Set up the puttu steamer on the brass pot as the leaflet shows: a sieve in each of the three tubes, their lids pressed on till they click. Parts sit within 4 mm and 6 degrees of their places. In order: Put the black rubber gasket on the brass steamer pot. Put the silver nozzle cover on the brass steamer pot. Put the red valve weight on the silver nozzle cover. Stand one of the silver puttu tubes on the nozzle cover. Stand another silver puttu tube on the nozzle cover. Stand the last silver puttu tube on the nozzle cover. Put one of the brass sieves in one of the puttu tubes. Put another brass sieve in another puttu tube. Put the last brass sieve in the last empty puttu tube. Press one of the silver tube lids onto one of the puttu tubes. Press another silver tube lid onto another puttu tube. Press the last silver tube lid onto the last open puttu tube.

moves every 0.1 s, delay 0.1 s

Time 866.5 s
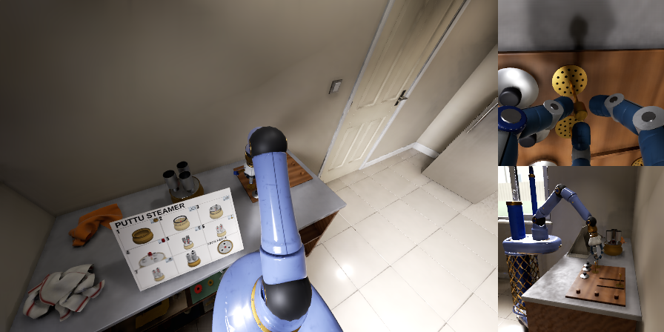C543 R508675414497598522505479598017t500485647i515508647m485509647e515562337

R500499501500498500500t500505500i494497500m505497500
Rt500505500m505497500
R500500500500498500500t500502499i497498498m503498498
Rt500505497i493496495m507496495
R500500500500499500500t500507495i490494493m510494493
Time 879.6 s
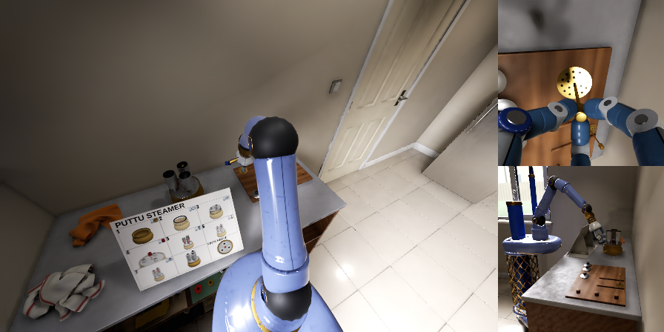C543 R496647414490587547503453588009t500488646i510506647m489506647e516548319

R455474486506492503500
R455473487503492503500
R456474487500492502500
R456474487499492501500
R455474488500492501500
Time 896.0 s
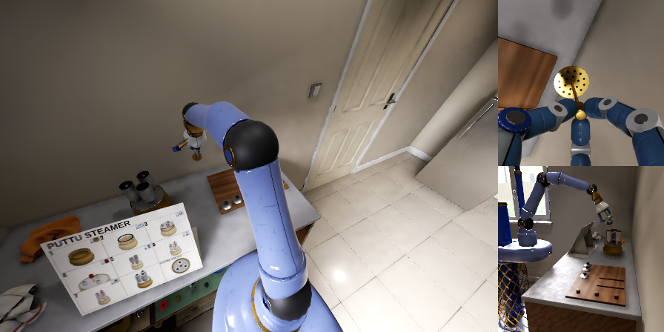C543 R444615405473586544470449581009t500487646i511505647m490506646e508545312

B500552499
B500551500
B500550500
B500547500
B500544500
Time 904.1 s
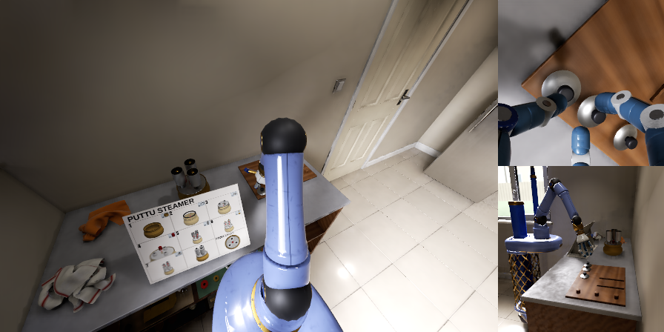C543 R524672402499592539571473565031t500477647i520511647m480511647e522551325

hold
hold
R499507502496500500500
R498515504491500499500
R498519505490500499500
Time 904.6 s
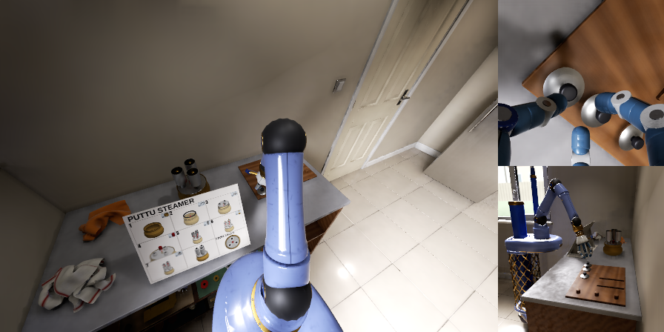C543 R525674403499593537571475565031t500477647i520511647m480511647e522553328

R498519503492500500500
R499518501
R500516501499500500500t500503500i496498499m502499500
R500510501t500505500i494497499m504498500
R500503499500499500500t500505500m504498500
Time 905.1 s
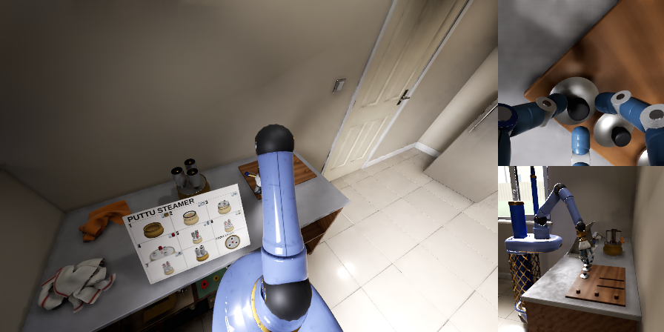C543 R524684404500597526571482568030t500477647i520511647m480511646e519560335

R500499499500498500500t500505500i496498500m504498500
Rt500505500i496498500m504498500
R500500501500499500500t500505500i496498500m504498500
R500500500500498500500t500500499i501500500m502499500
Rt500507496i491494495m509495495
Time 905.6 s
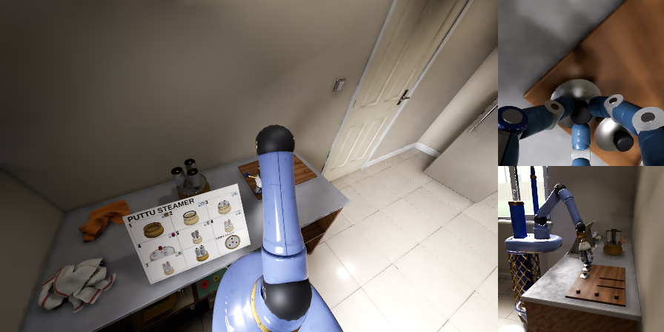C543 R524685404499597526570482569018t500484647i514509647m485509647e520561336

R500500500500499500500t500514493i482489489m518489489
R500500500500499500500t500514493i482489489
R500499500500499500500i483490490m516491490
R500492500500499500500
R500484500
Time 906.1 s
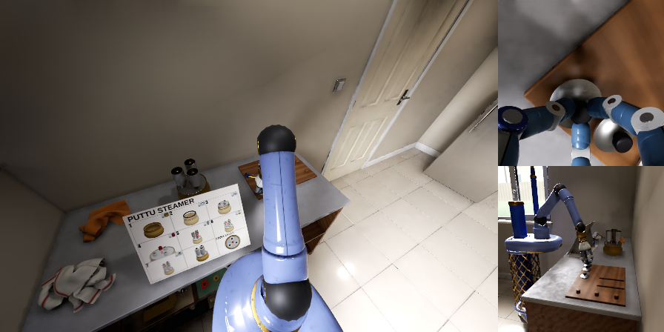C543 R524685403499597526568482571014t500485646i513508646m486508646e521561336

R500478499
R500476500500501500500
R499482500500503500500
R496489501501504500500
R489489502503502500500
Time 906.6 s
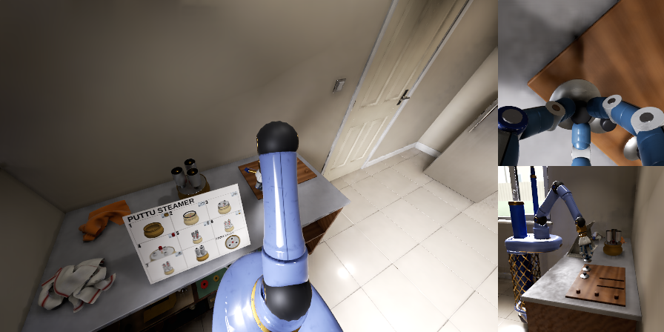C543 R524675403499597526569482570014t500485646i513507646m487508646e519555330

R481485501506499501500
R474481500511496502500
R470478501514495502500
R472479501514495502500
R476482501512496502500
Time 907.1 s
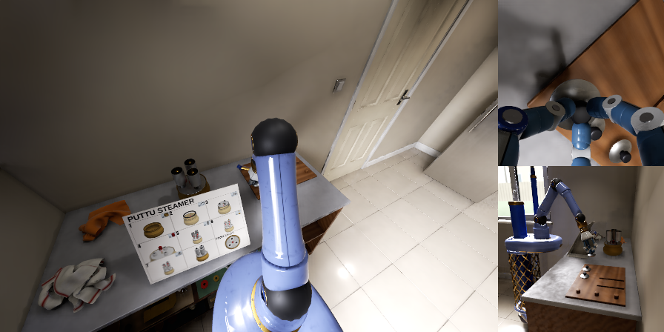C543 R513666405496591540568473568014t500485646i513507646m487508646e516550323

R481485501509496502500t500508497m510494495
R481485502506496501500t500509496i488494492m512493493
R475480503504495500500t500497504i503502505m496502505
R467473503503493500500t500498503m497502504
R463470503502491500500t500500502i501501503m499501503
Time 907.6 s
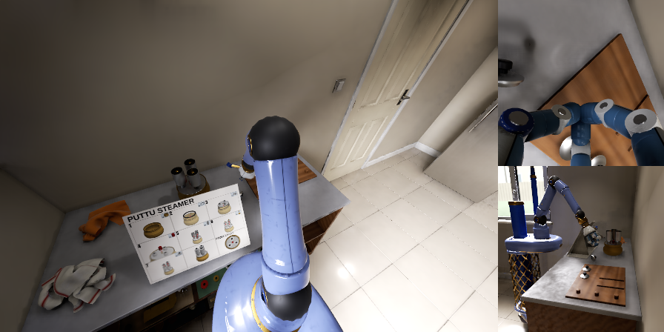C543 R500656406490584553563463569000t500492644i506503643m494504643e514545315

R461468504501491500500t500504501i497498501m502499501
R459469504500491500500t500504500i495498500m504498500
R458469504499491499500t500504500m504498500
R458470505497491499500t500506497i493496496m506496497
R457473505496491499500t500514493i483490489m516491490
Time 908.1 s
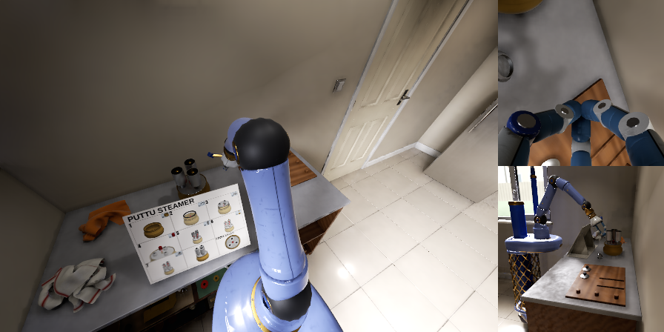C543 R478640408482583552550462578000t500492647i507504648m493505647e508543309

R457478505497493500500t500520488i475485481m524486482
R460484504498494500500t500521487i474485479m524486480
R469493503500496500500m524486481
R481502502
R491503501501499501500i475485480
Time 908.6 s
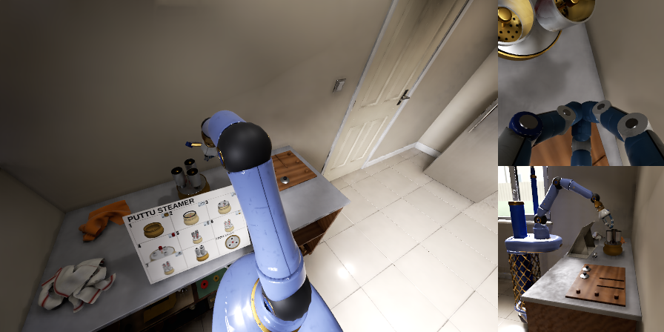C543 R458629410478586546540465585000t500495647i505504647m494504646e502546311

R497501500500499501500
hold
hold
hold
hold
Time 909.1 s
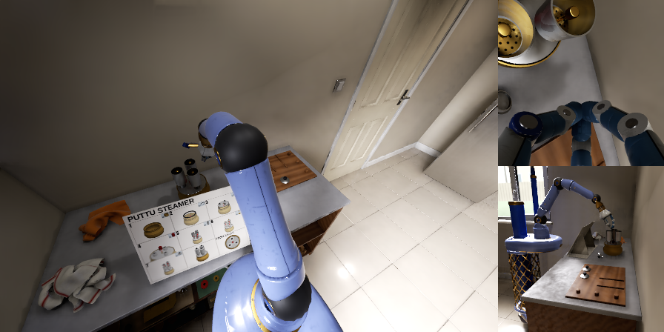C543 R455630410477586546539465585000t500495647i505504647m495504646e501547312

hold
hold
hold
hold
hold
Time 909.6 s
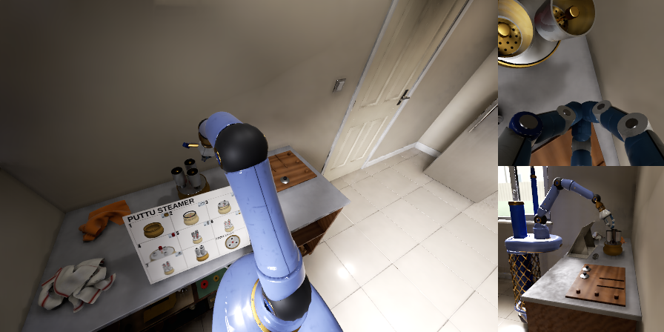C543 R455630410476586546539465585000t500495647i505504647m495504646e501547312

hold
hold
hold
hold
hold
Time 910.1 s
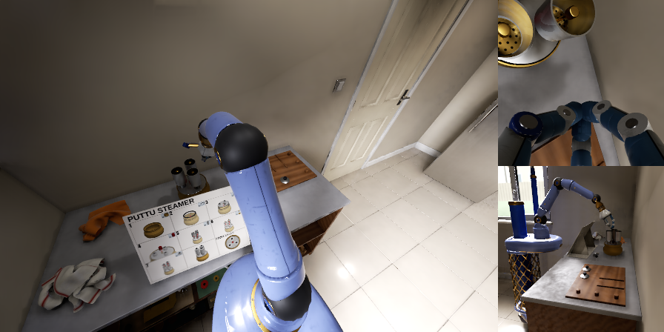C543 R455630410476586546539465585000t500495647i505504647m495504646e501547312

hold
hold
hold
hold
hold
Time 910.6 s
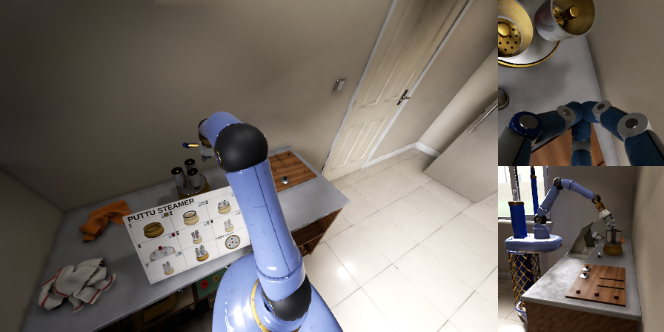C543 R455630410476586546539465585000t500495647i505504647m495504646e501547312

hold
hold
hold
hold
hold
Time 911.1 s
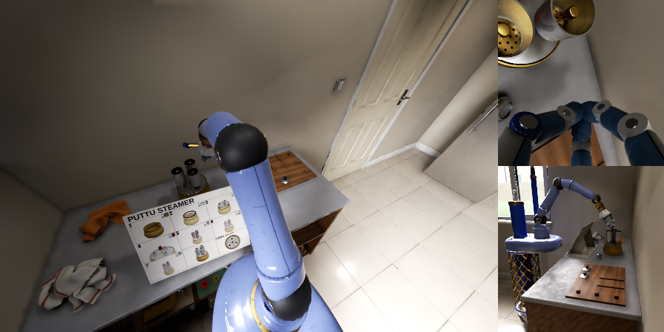C543 R455630410476586546539465585000t500495647i505504647m495504646e501547312

hold
hold
hold
hold
hold
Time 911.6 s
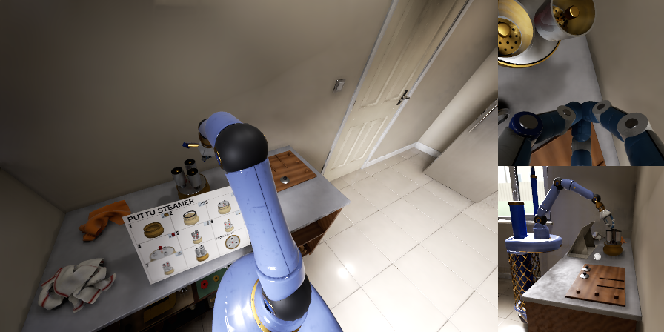C543 R455630410476586546539465585000t500495647i505504647m495504646e501547312

hold
hold
hold
hold
hold
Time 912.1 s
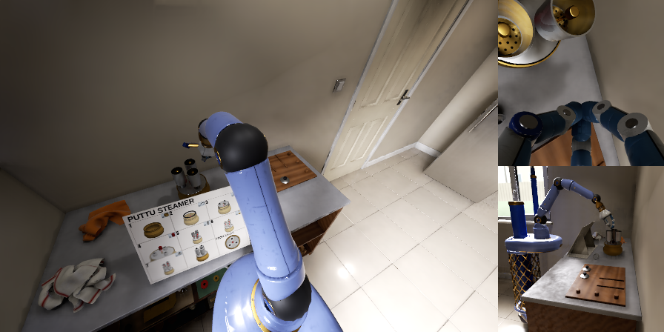C543 R455630410476586546539465585000t500495647i505504647m495504646e501547312

hold
hold
hold
hold
R506498498499500499500
R512499496498501498500t500519488i476485480m523486482
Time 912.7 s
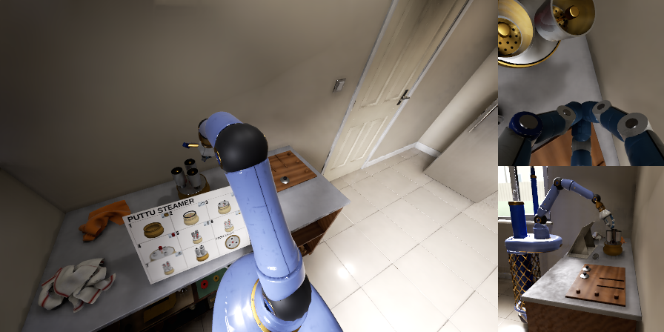C543 R455630410476586546539465585000t500495647i505504647m495504646e501547312

R519510492498503498500t500507493i487492488m512493489
R523525488499504499500t500486499i510505497m490505498
R523535485499504499500t500474501i524514500m475514501
R522540483498504499500t500471502i527516502m474515502
R519540484497505499500t500479501m480512502
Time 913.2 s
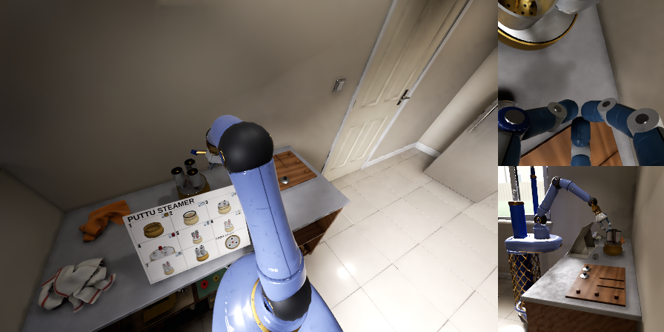C543 R465639405481587545542466584016t500483646i512507645m487507645e503545310

R516536486496505498500
R511527489496503498500
R507520492496502498500
R507519492493503496500
R507521492490504494500e491510511
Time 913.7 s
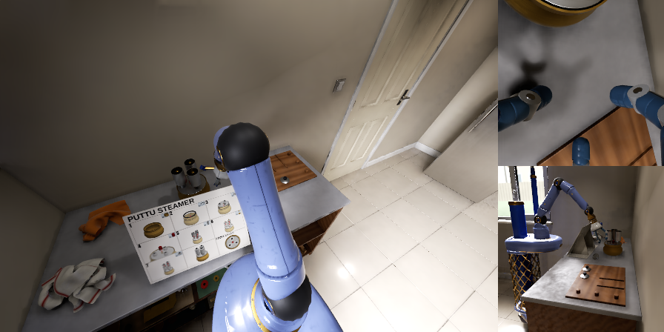C543 R472657398486591540547470583061t500462647i533519647m467519647e501548313

R505520493488504493500e489513514
R505519493486504492500
R504518493485503491500
R504517494485503490500
R504516494487503491500
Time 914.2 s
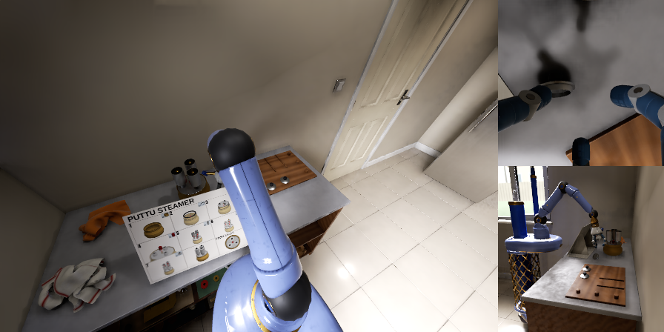C543 R476668394501598519550483585061t500462647i533519647m467519647e494555321

R503516495489503493500
R502515496492502495500
R501513498495501497500
R501507499
hold
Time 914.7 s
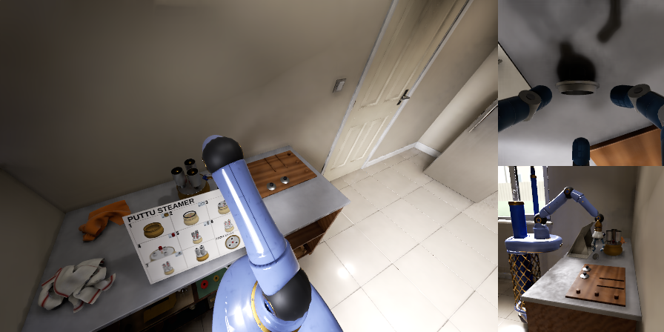C543 R477676390513599500552493585061t500462647i533519647m467519647e488565328

hold
R500499500500500499500
hold
R500500500500500500500
R500502500
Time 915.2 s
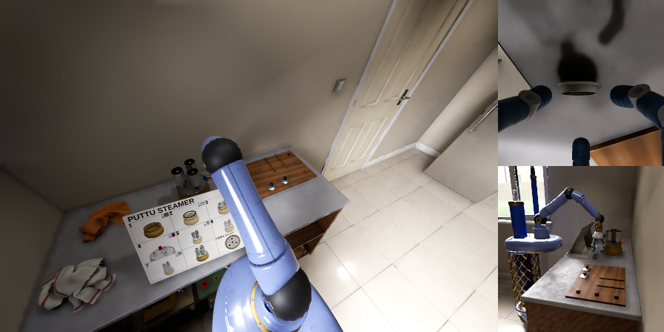C543 R478677390514599500552493585061t500462647i533519647m467519647e488565328

R499510500
R498519499
R499522499
R499520499500500501500
R500518499
